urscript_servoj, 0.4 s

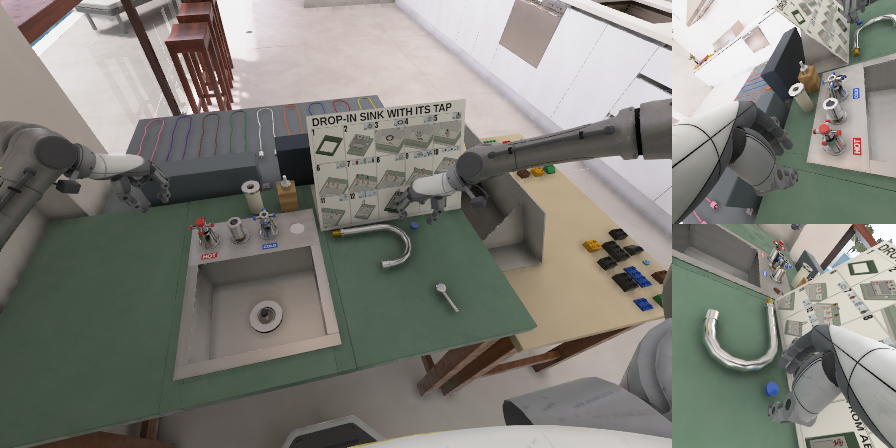R joints 74 74 -104 104 114 -19 -38, 596 -339 896, 0 -1 -100, 50 86 0, 51, tips 13 17 134, 25 84 135, 7 85 135, -11 43 71. L joints 38 50 -23 97 73 -74 -17, 688 300 1003, 0 0 -100, -63 78 0, 28, tips 15 -29 134, 26 -73 135, 7 -73 135, -11 -43 71. Torso joints 802. Base. Head -12 50. Camera 132 -16 1496, 63 -13 -77, -21 -98 0
servoj([1.2918, 1.2975, -1.8163, 1.8145, 1.9966, -0.3329, -0.6717]) # right
rq_move(129) # right
set_thumb([0.013, 0.017, 0.134]) # right
set_index([0.025, 0.084, 0.135]) # right
set_middle([0.007, 0.085, 0.135]) # right
set_ring([-0.011, 0.043, 0.071]) # right
servoj([0.6705, 0.8659, -0.4073, 1.6900, 1.2791, -1.2999, -0.3006]) # left
rq_move(186) # left
set_thumb([0.015, -0.029, 0.134]) # left
set_index([0.026, -0.073, 0.135]) # left
set_middle([0.007, -0.073, 0.135]) # left
set_ring([-0.011, -0.043, 0.071]) # left
set_torso([0.802])
set_base([0.000, 0.000, 0.0000])
set_head([-0.2098, 0.8721])

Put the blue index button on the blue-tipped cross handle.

servoj([1.2679, 1.2863, -1.7958, 1.7975, 2.0065, -0.3408, -0.6971]) # right
rq_move(134) # right
set_thumb([0.013, 0.020, 0.134]) # right
set_index([0.025, 0.083, 0.135]) # right
set_middle([0.007, 0.083, 0.135]) # right
set_ring([-0.011, 0.043, 0.070]) # right
servoj([0.6717, 0.8650, -0.4108, 1.6897, 1.2739, -1.3001, -0.3007]) # left
rq_move(185) # left
set_index([0.026, -0.073, 0.136]) # left
set_base([0.000, 0.000, -0.0001])
set_head([-0.2124, 0.8698])
